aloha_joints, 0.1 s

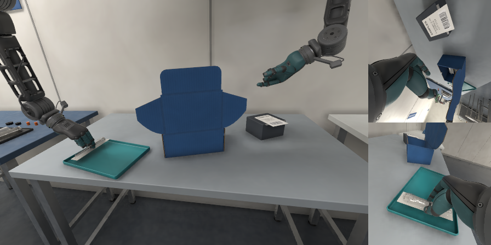R joints -15 65 -80 69 21 42 16, -24 -401 39, -21 23 -95, 62 78 5, 7, tips 15 31 125, 16 62 125, 6 44 73, -10 40 64. L joints 19 86 -85 110 129 -56 100, 122 279 261, -2 -99 -17, 74 -13 66, 29, tips 15 -16 124, 15 -77 125, 6 -43 74, -10 -40 66. Torso joints 654. Base. Camera 672 -141 366, -91 19 -37, 23 97 -6
[0.325, 1.507, -1.481, 1.925, 2.252, -0.976, 1.744, 0.30, 0.015, -0.016, 0.124, 0.015, -0.077, 0.125, 0.006, -0.043, 0.074, -0.010, -0.040, 0.066, -0.262, 1.129, -1.402, 1.203, 0.367, 0.725, 0.281, 0.07, 0.015, 0.031, 0.125, 0.016, 0.062, 0.125, 0.006, 0.044, 0.073, -0.010, 0.040, 0.064, 0.654, 0.000, 0.000, 0.000]

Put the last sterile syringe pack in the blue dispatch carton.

[0.326, 1.507, -1.481, 1.925, 2.252, -0.977, 1.744, 0.30, 0.015, -0.016, 0.124, 0.015, -0.077, 0.125, 0.006, -0.043, 0.075, -0.010, -0.040, 0.065, -0.386, 1.232, -1.323, 1.428, 0.574, 0.676, 0.138, 0.00, 0.016, 0.039, 0.123, 0.016, 0.056, 0.124, 0.006, 0.044, 0.070, -0.010, 0.040, 0.061, 0.654, 0.000, 0.000, 0.000]
